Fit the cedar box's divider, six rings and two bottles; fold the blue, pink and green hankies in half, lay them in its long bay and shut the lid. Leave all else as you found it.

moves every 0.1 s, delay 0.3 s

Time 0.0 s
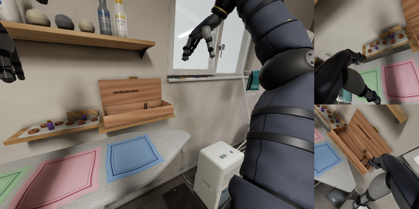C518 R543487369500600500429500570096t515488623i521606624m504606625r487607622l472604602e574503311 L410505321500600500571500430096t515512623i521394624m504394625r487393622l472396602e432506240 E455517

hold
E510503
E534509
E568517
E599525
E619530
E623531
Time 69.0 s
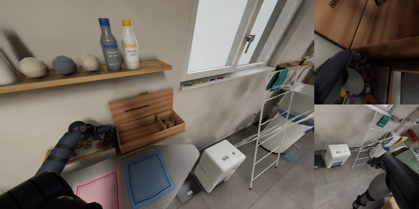C535 R649537237500600500543500590096t515488623i521606624m504606625r487607622l472604602e632557176 L424647362501600503451503413037t515481625i524430626m507429625r490460566l479461560e399620266 E526534

Lt501483496i499508498m500507498l501500497
Li499508498r500500497
Lt501486497r500500497l501500497
Lt501488498r500500497
Lt501489498i500506499m499505499r500500497l500500498
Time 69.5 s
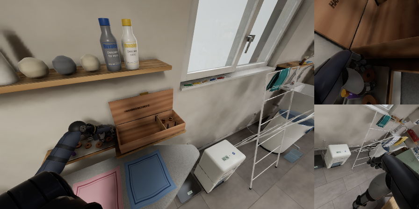C535 R649537237500600500543500590096t515488623i521606624m504606625r487607622l472604602e632557175 L424647362501600503451503413031t515478624i523432625m507431625r490460564l479461558e399620265 E526534

Lm499504499r500499497l500500498
L500500500l500499498
L500496500t501485497i499507498m500506498r500499498l500499498
L500492500r500499498
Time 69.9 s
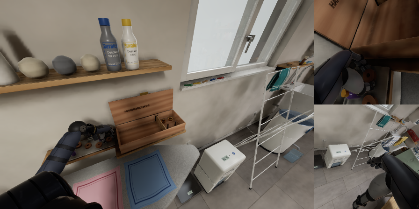C535 R649537237500600500543500590096t515488623i521606624m504606625r487607622l472604602e632557175 L424647362501600503451503413031t515478624i524433626m506431625r490460560l479461555e399620265 E526534

L500486500t501484497i498508498m500507498l500499499
L500481500r499499499l500499499
L500476499r499499499
L502473497r500499499l500499499
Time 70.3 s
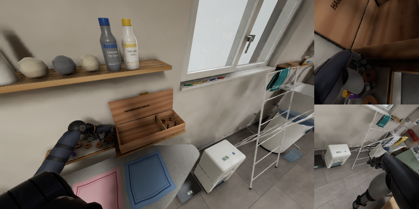C535 R649537237500600500543500590096t515488623i521606624m504606625r487607622l472604602e632557175 L424645362502600503451503413030t515477624i524433625m506431625r490459557l479460552e398619266 E526534

L506472495500499500500
L512473492500497500500
L524478492500492500500e504502506
L535484493500488500500
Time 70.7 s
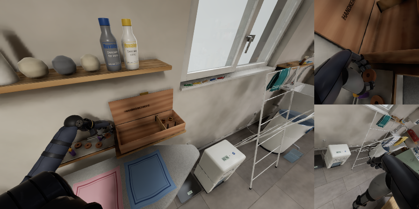C535 R649537237500600500543500590096t515488623i521606624m504606625r487607622l472604602e632557175 L424635361502600503451504413030t515477625i523433626m506431625r490458556l478459551e396617268 E526534

L542489495500487500500
L544492498500488500500
L544495504500490499500
L543497511500493499500
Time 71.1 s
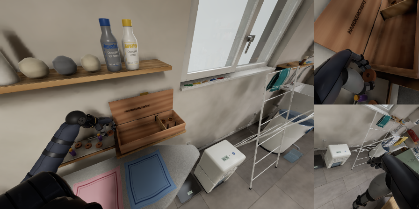C535 R649538237500600500543500590096t515488623i521606624m504606625r487607622l472604602e632557176 L436626358501600504463504407030t515477625i523433626m506431625r490458556l478458551e398618273 E526534

L542499515500495500500
L542501517500496500500
L542501517500496499500
L543500517500496499500
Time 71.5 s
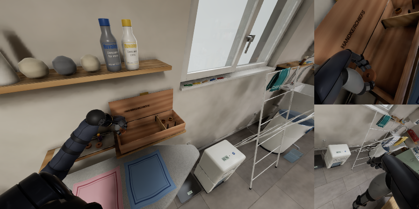C535 R649538237500600500543500590096t515488623i521606624m504606625r487607622l472604602e632557176 L453624360501600504475504403030t515477625i523433626m506431625r490458556l478458551e402618283 E526534

L542500517500497500500
L542501517500497500500
L542501517500496500500
L542501517500496499500
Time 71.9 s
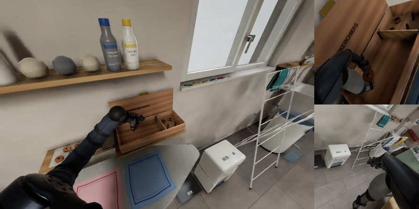C535 R649538237500600500543500590096t515488623i521606624m504606625r487607622l472604602e632557176 L474624368501600503482503402030t515477625i523433626m506431625r490458556l478458551e418619301 E526534

L542500517501496499500
L542500517501496500500
L542501517500497500500
L541501517500497500500
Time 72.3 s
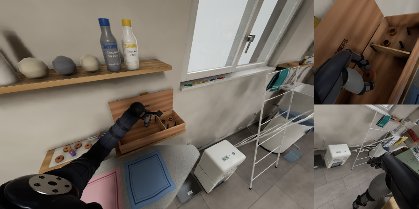C535 R649538237500600500543500590096t515488623i521606624m504606625r487607622l472604602e632557176 L492624376501600503488503401030t515477625i523433626m506431625r490458556l478458551e436620311 E526534

L539500516501496500500
L537500515501496499500
L535501514
L532502513501498500500
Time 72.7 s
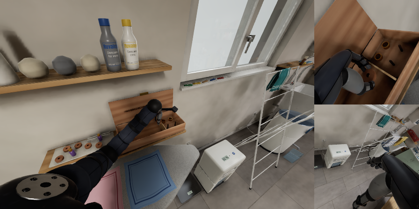C535 R649538237500600500543500590096t515488623i521606624m504606625r487607622l472604602e632557176 L510625383500600503493503400030t515477625i523433626m506431625r490458556l478458551e453617318 E526534

L528503513
L526504512e519487507
L523505511e513486509
L519506509e512489506
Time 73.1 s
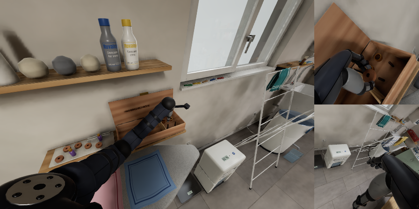C535 R649538237500600500543500590096t515488623i521606624m504606625r487607622l472604602e632557176 L525625389500600503497503400030t515477625i523433626m506431625r490458556l478458551e467612321 E526534

L514507507e511494502
L510507505
L506508503
L503509501
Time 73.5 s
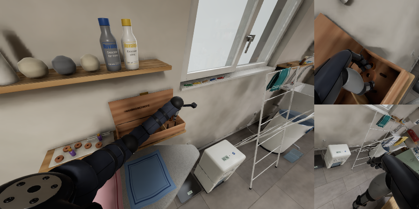C535 R649538237500600500543500590096t515488623i521606624m504606625r487607622l472604602e632557175 L535628394500600503497503400030t515477625i523433626m506431625r490458556l478458551e472607323 E526534

L501508500
L500506500
L500504500
hold
